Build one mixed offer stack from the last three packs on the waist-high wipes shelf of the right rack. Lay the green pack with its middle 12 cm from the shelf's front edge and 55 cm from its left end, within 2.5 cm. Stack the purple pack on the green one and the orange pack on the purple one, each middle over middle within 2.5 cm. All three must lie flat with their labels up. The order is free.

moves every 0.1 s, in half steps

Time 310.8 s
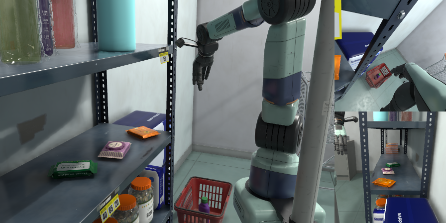C515 R531554561500600500494500600096t515488623i521606624m504606625r487607622l472604602e567481446

hold
Re510498503
Re527494511
Re539490518
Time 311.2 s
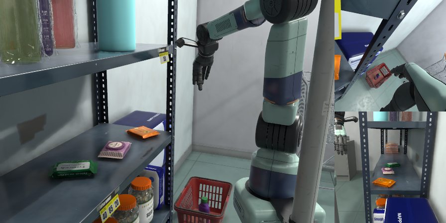C515 R531554561500600500494500600096t515488623i521606624m504606625r487607622l472604602e569481446

Re544490521
Re543490520
Re540492521
Re537494518
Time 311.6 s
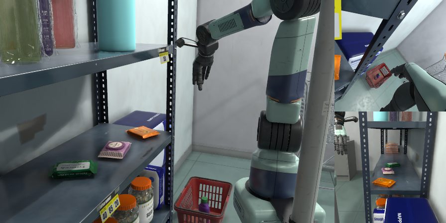C515 R531554561500600500494500600096t515488623i521606624m504606625r487607622l472604602e576479450

Re534494518
Re529496518
Re528496516
Re526496515
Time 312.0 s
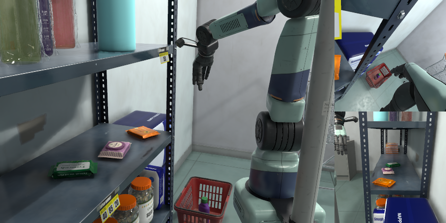C515 R531554561500600500494500600096t515488623i521606624m504606625r487607622l472604602e581478453

Re525498514
Re523498516
hold
Re520498513
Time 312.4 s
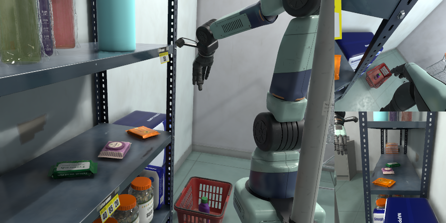C515 R531554561500600500494500600096t515488623i521606624m504606625r487607622l472604602e585478455

Re520498513
Re523498516
hold
Re519500512
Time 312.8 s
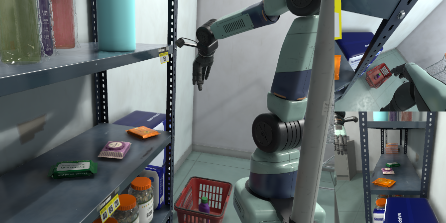C515 R531554561500600500494500600096t515488623i521606624m504606625r487607622l472604602e588478458

hold
Re521500516
hold
Re521500516
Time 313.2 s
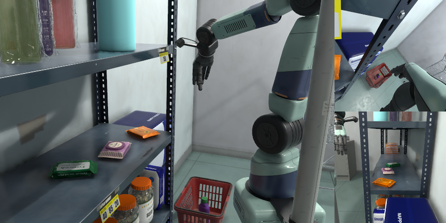C515 R531554561500600500494500600096t515488623i521606624m504606625r487607622l472604602e591477460

hold
Re522500517
hold
Re522502517
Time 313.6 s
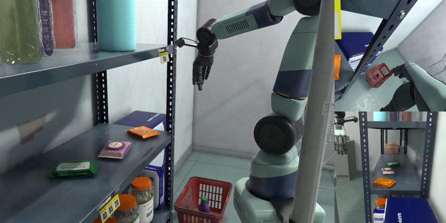C515 R531554561500600500494500600096t515488623i521606624m504606625r487607622l472604602e594478462

R498502493
R491512478500500503500e528504506
R480524454502498507500
R467540429503498510500
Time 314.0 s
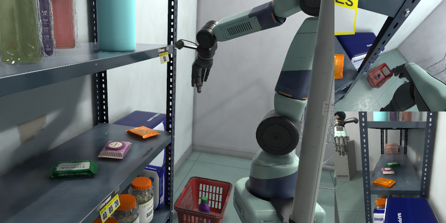C515 R529557556498600501494499600096t515488623i521606624m504606625r487607622l472604602e598478463

R451550409503496512500
R437556398502496514500
R427558398502496514500
R417556401502496514500
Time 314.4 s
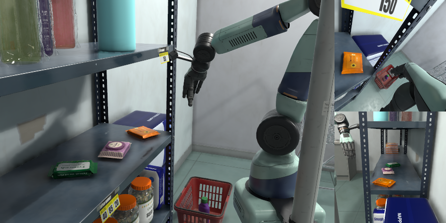C515 R518566540490599502492497600096t515488623i521606624m504606625r487607622l472604602e602479462

R412554404502496514500
R407552408502496514500
R403550413500496513500
R399548417501496511500
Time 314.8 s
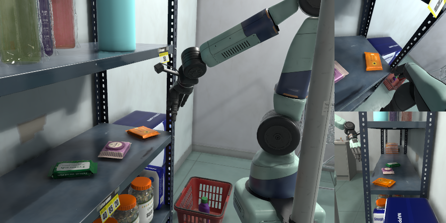C515 R502575524483598503490495599096t515488623i521606624m504606625r487607622l472604602e596477465

R395544419501496511500
R393542420501496511500
R390542423499496512500
R388538426499496512500e390506524
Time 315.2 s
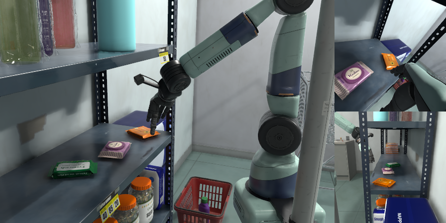C515 R484582510476597503488494599096t515488623i521606624m504606625r487607622l472604602e580476472

R387538428500496510500
R385534429503496510500
R385534429503496510500
R384532431501496511500
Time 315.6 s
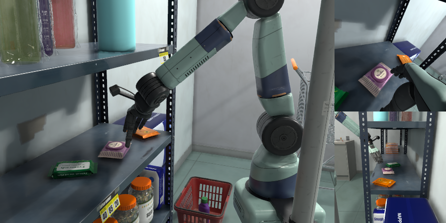C515 R464588498471596504486492599096t515488623i521606624m504606625r487607622l472604602e560479474

R381532431500496510500
R380530433500496510500
R380528433500496510500
R382526434500496510500
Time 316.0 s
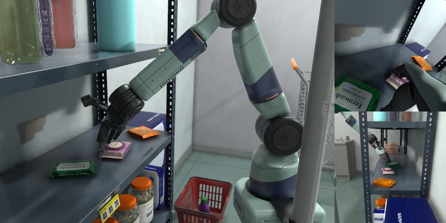C515 R444593486466594503485491598096t515488623i521606624m504606625r487607622l472604602e542485472

R386524438501496508500
R400520446500496507500
R423514459501496506500
R456508476
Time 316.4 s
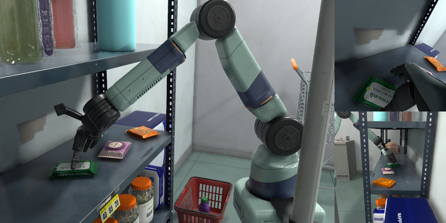C515 R427596477462593502483490598096t515488623i521606624m504606625r487607622l472604602e528493469

hold
hold
hold
R499510504498500499500
R497524508498498493500
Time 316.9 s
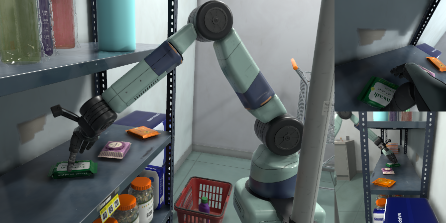C515 R426597477462593502483491598096t515488623i521606624m504606625r487607622l472604602e526495469

R495538509496498489500
R495544506495498486500
R496538505496498489500
R497528500496500492500
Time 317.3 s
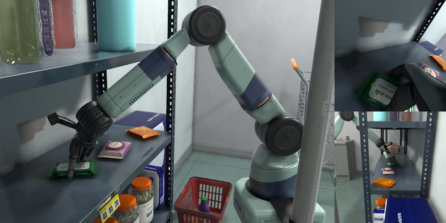C515 R425604478469595500481494598096t515488623i521606624m504606625r487607622l472604602e522498470

R499516502
R500508500500500497500
hold
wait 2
Rt500511501i500489501m500488500r500488500l500491504
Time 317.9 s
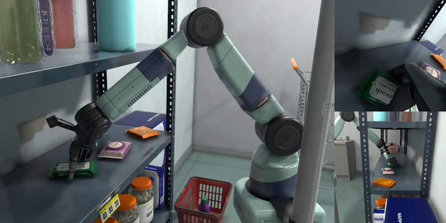C515 R425606478470596499481495598096t515488623i521606624m504606625r487607622l472604602e521499471

hold
Rt500513501i500487501m500488500r500489500l500493504
Rt500509500i500493500m500494500r500495500l500496502
Rt500505501i500498500m500498500r500494500l501495503
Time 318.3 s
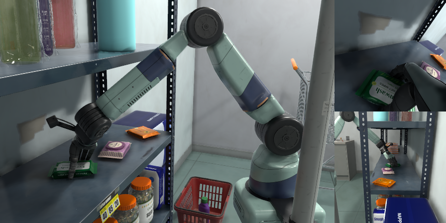C515 R425606478470596499481495598076t515501624i521591626m504593625r488594622l472596607e521499471

Rt500504500i500497500m500496500r500496500l501493502
Rt500505500i500496500m500495500r500495500
Rt500503500
Rt500501500i500501500m500499500r500496500
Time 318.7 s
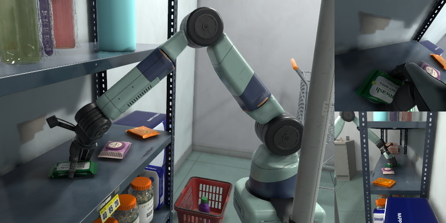C515 R425606478470596499481495598069t515504625i521589626m504589625r488588622l474586610e521499471

Rt500506500i500498500m500498500r500496500l499500499
Rt500512500i500495500m500497500l499500499
Rt500516500i500492500m500496500l499501499
Rt500515499i500492500m500495499r500497500l499501499
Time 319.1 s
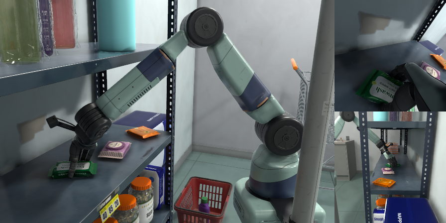C515 R425606478470596499481495598063t516509625i521587626m504587626r488586622l473583611e521499471

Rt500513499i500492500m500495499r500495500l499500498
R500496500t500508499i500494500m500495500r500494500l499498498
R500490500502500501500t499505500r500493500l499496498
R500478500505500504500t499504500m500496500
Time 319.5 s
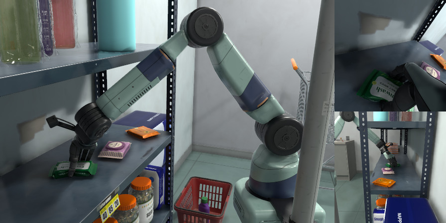C515 R425605478470595499481495598056t516512624i521583626m504583625r487582622l472581609e521499471

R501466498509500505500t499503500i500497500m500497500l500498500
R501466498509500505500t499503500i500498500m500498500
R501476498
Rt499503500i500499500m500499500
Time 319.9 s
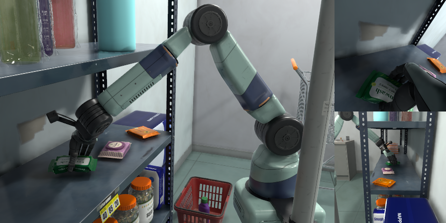C515 R426600478468595503481490598058t516509625i521582626m504582625r487580622l472579609e523497469

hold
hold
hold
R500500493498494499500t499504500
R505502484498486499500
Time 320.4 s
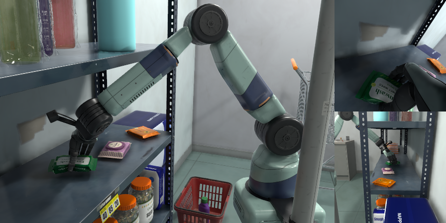C515 R426600477468595503479490597059t516508625i521583626m504582625r487580622l472579609e523497469

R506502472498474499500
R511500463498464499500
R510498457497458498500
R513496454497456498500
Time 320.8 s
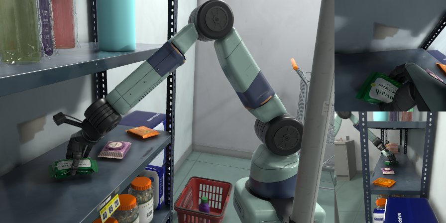C515 R427600471469595495460492591059t515508625i521583626m504582625r487580622l472579609e527494470

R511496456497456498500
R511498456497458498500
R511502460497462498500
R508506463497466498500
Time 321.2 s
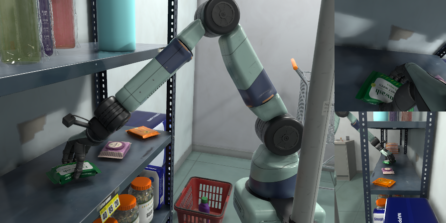C515 R429600463473595487439494579059t515508625i521583626m504582625r487580622l472579609e531491472

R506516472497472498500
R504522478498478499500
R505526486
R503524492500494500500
